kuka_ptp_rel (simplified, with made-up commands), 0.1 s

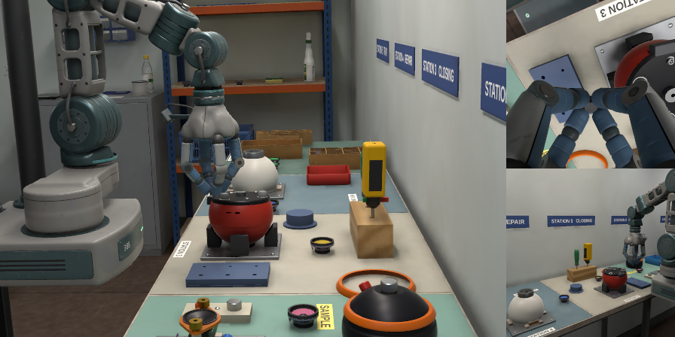R joints -90 99 -8 131 1 56 -34, 318 121 163, 0 -1 -100, 91 41 0, 12, tips 0 -15 157, 15 0 157, 0 16 157, -16 0 157. Torso joints 576. Base. Camera 505 -1195 467, -8 98 -20, 100 7 -4

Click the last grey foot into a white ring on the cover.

PTP_REL {A1 -0.93, A2 -4.04, A3 1.17, A4 -1.69, A5 0.01, A6 0.52, A7 4.97}
GRIP(0.0)
